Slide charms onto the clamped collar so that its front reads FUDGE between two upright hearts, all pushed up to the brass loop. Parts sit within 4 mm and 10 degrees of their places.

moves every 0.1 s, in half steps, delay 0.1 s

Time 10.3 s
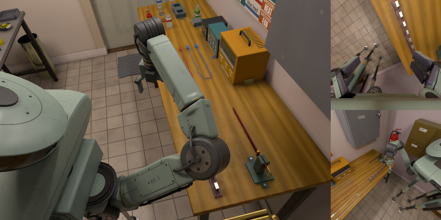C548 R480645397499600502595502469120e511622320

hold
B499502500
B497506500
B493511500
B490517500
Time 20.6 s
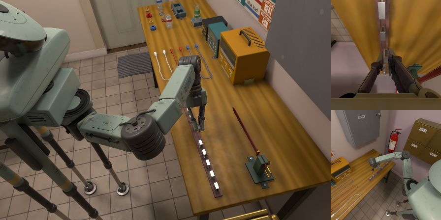C548 R515687394509589455598500519010e472626339

R561488570
R570492580498496499500
R576494588
R576496587
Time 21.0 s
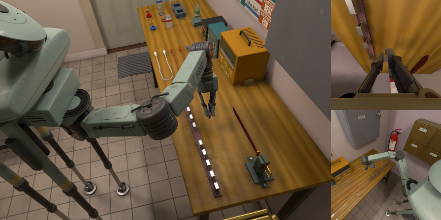C548 R529684410508588454598501520010e481626354

R574498581501498496500
R568498569501496496500
R562498540
R551498506
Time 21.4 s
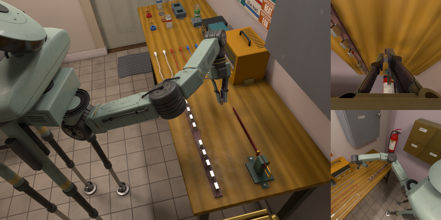C548 R543683426509589455598501522010e489630375

R539500481
R526502471
R516500476
R508500486
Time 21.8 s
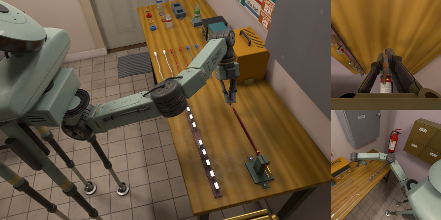C548 R551683422510589455598500522010e490631378

hold
hold
hold
R498498493
R499498485499502502500
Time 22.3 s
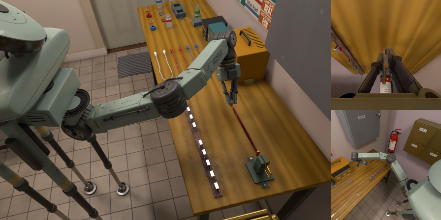C548 R551683421511589455597500522010e489631377

R501498479
R503500475
R504500472
R506500468
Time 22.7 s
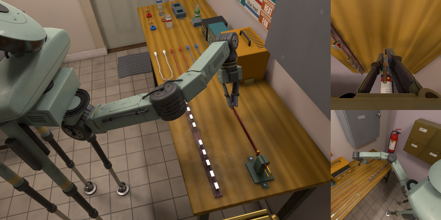C548 R552682416509589455598501521010e489631375

R509500448
R514500430
R517500410
R517500398
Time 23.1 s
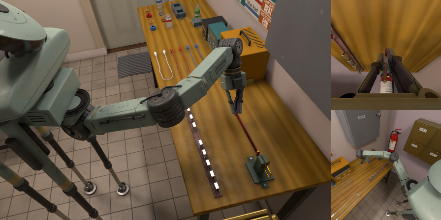C548 R554683406510589455598501522011e487630368

R518500389
R521500388
R521500388e478506445
R519500394
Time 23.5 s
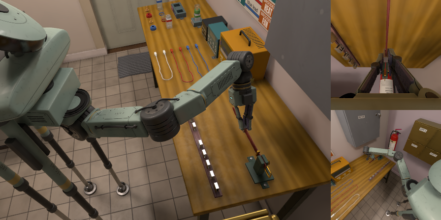C548 R558683384509589455598501522010e483629355

R516500406
R513500421
R510500440
R506500455
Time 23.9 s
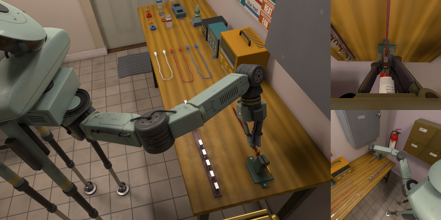C548 R561683367510589455598500522010e479630346

R504500474
R502500484
R499500491
hold
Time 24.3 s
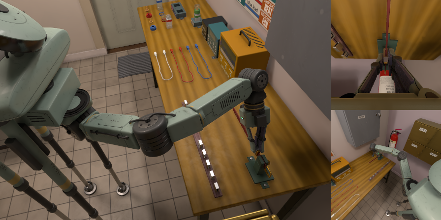C548 R562683362510589455598500522010e478630344

hold
R500500496498500499514
hold
R499500497
R499498504
